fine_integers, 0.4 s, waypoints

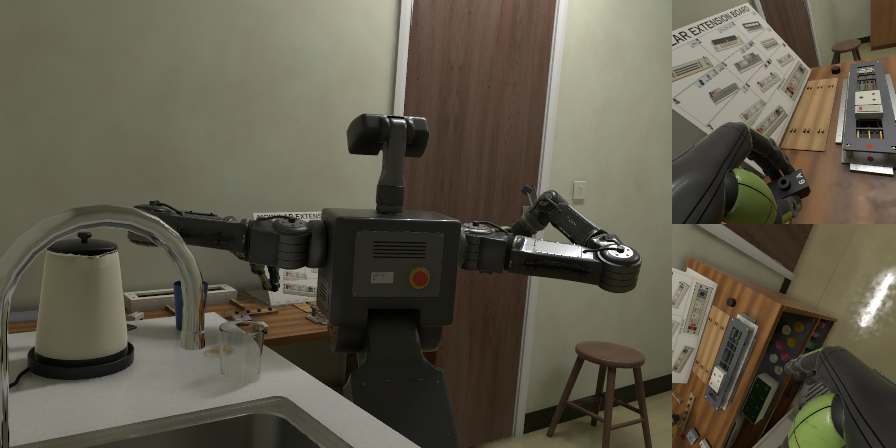R 237 -332 243, 14 95 -29, 50 -32 -80, 96, tips 15 -12 123, 21 106 124, 4 106 125, -13 107 122, -28 104 102. L 425 201 98, -8 -35 -93, -81 56 -15, 17, tips 15 -31 124, 21 -63 125, 4 -62 124, -10 -43 56, -22 -41 51. Base. Camera -1381 457 534, 96 -23 -14, -22 -97 6
23730,-33151,24313,-18532,-3970,-4963,9600,1496,-1206,12306,2110,10569,12422,395,10636,12531,-1254,10673,12161,-2815,10440,10221,42514,20104,9766,13035,-25673,4190,1652,1473,-3107,12384,2134,-6298,12510,426,-6220,12425,-1021,-4263,5621,-2178,-4146,5072,0,0,0

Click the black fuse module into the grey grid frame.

23772,-33200,24271,-18530,-3967,-4950,9600,1492,-1200,12307,2112,10562,12425,393,10631,12533,-1256,10666,12164,-2815,10434,10224,39837,14271,7415,5668,-27607,3195,195,1774,-6707,10684,2009,-4256,11713,502,-4675,11685,-1056,-4212,5589,-2121,-4102,5153,6,5,-2
